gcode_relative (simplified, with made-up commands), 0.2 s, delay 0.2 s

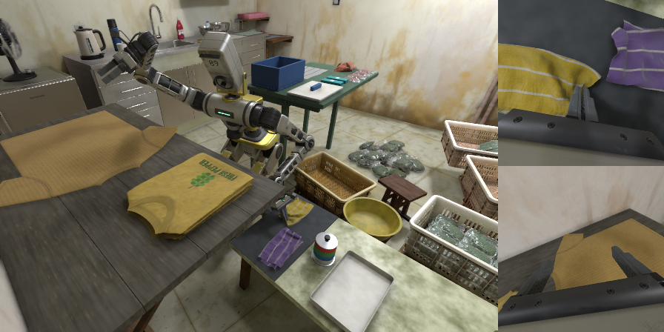R 514 -227 750, 81 -35 -46, -39 -92 1, 110. L 130 378 20, 8 39 -92, 98 -20 1, 3. Base. Camera 1018 773 1003, -68 -47 -56, -56 83 -2

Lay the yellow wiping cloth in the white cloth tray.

T2 G91 G1 X0.0 Y0.0 Z0.0 A0.0 B0.0 C0.0 S5.6
